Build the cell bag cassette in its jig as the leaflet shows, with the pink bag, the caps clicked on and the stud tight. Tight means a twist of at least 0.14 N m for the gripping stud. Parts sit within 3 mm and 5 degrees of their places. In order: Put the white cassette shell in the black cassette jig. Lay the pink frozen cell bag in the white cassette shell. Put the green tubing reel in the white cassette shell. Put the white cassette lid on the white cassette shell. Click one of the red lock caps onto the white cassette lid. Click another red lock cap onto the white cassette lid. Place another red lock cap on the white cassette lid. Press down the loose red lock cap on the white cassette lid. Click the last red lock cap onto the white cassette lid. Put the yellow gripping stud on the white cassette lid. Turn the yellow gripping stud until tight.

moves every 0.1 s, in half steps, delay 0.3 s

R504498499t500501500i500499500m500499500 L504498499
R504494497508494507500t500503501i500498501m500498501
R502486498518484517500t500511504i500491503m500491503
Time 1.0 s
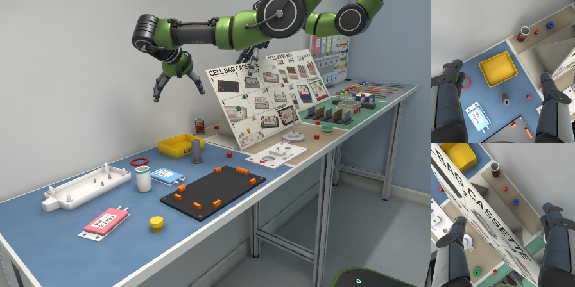C519 R526533568457590494479496598126t500425646i512574647m488574647e618493539 L468542502491583555598497521126t500575645i512426647m488426647e538489440

R503478493532470528500t500503501i500498501m500498501
R505470487546460533500t500511503i500491502m500491502
R512468479556454535500t500519503i500486503m500486503
R519466474562452532500t500497498i500502498m500502498
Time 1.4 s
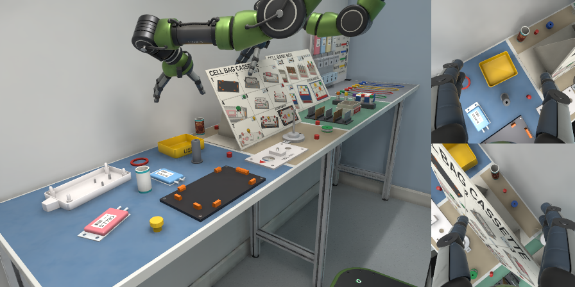C519 R526532568452588497475490596121t500431648i512569648m488569648e618494538 L468542502491583555598497521126t500575645i512426647m488426647e538489440

R523466473565452527500t500499499i500501499m500501499
R523466475568452520500t500486495i500510496m500510496
R520466477570452512500
R517468482573452505500
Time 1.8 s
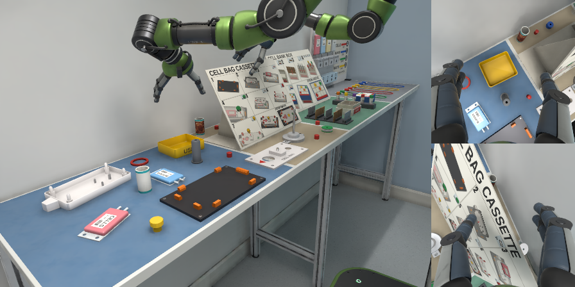C519 R527527565436576508458456579106t500439649i512563649m488563649e625499531 L468542502491583555598497521126t500575645i512426647m488426647e538489440

R514468487571452499500 L502498500
R510468490572452493500t500499500
R508468490571452487500
R505466493570452481500
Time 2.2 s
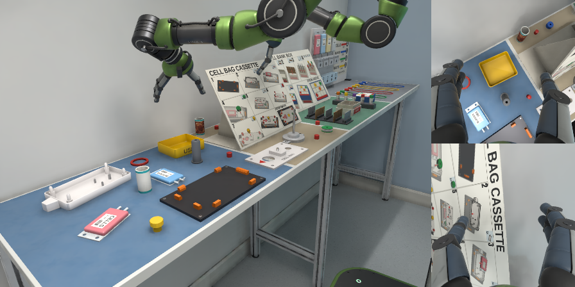C519 R530522562427566517445428543123t500429645i512570646m488570646e632503524 L468542502491583555598497521126t500575645i512426647m488426647e537489440

R503468495566452476500
R502468498564452472500
R500470498560450467500
R500472498560450463500
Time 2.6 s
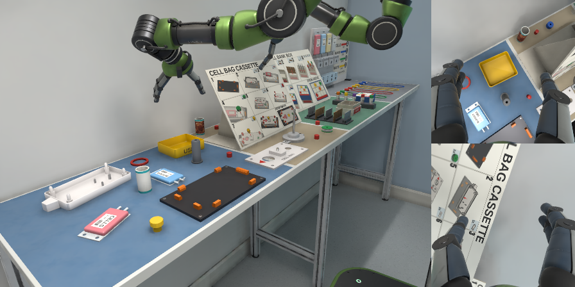C519 R530517561426563522435424496124t500429645i512570646m488570646e634504520 L468542502491583555598497521126t500575645i512426647m488426647e537489440

R498474500555448462500
R496478503553446458500
R495482505548444457500
R491486508546440458500
